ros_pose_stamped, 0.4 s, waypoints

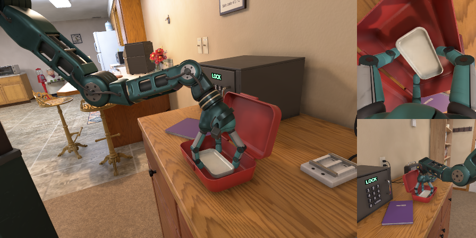R 194 -533 22, 0 0 -100, 26 96 0, 86, tips 0 -49 152, 48 28 152, -44 25 153. Camera -282 -674 338, 83 44 -36, 42 -90 -12
pose: {position: {x: 0.1936, y: -0.5332, z: 0.0224}, orientation: {x: 0.133, y: 0.991, z: 0.001, w: 0.000}}
gripper: {position: 0.0864}
thumb: {thumb_x: 0.0000, thumb_y: -0.0490, thumb_z: 0.1523}
index: {index_x: 0.0478, index_y: 0.0276, index_z: 0.1524}
middle: {middle_x: -0.0435, middle_y: 0.0251, middle_z: 0.1525}

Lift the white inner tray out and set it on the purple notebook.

pose: {position: {x: 0.1936, y: -0.5331, z: 0.0224}, orientation: {x: 0.133, y: 0.991, z: 0.001, w: 0.000}}
gripper: {position: 0.0567}
thumb: {thumb_x: 0.0000, thumb_y: -0.0380, thumb_z: 0.1504}
index: {index_x: 0.0293, index_y: 0.0173, index_z: 0.1495}
middle: {middle_x: -0.0278, middle_y: 0.0163, middle_z: 0.1496}
